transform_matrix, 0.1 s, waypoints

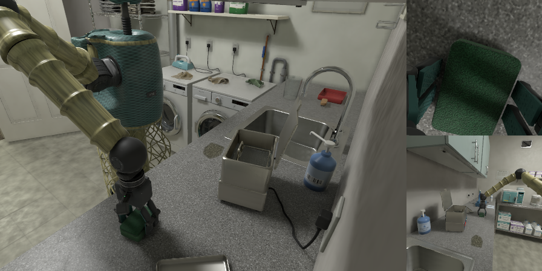R 720 -473 25, -1 0 -100, -95 -30 1, 80. Camera 1138 -701 572, -55 67 -50, 76 65 3
matrix: 0.299 -0.954 -0.010 0.720 -0.954 -0.299 -0.003 -0.473 0.000 0.011 -1.000 0.025; gripper: 0.080

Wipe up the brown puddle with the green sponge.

matrix: 0.299 -0.954 -0.010 0.720 -0.954 -0.299 -0.004 -0.474 0.001 0.011 -1.000 0.025; gripper: 0.051
